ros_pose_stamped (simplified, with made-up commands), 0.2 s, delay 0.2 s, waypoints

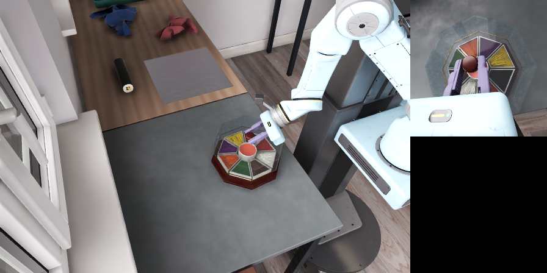R -164 -414 121, -14 -81 -57, -99 16 1, 26. Base. Camera 384 -785 865, -60 24 -76, 37 93 1
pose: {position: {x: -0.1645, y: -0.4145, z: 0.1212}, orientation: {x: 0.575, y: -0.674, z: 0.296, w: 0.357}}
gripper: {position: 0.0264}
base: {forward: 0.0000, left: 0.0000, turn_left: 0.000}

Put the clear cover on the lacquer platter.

pose: {position: {x: -0.1641, y: -0.4146, z: 0.1130}, orientation: {x: 0.575, y: -0.675, z: 0.295, w: 0.357}}
gripper: {position: 0.0169}
base: {forward: 0.0005, left: 0.0000, turn_left: 0.000}
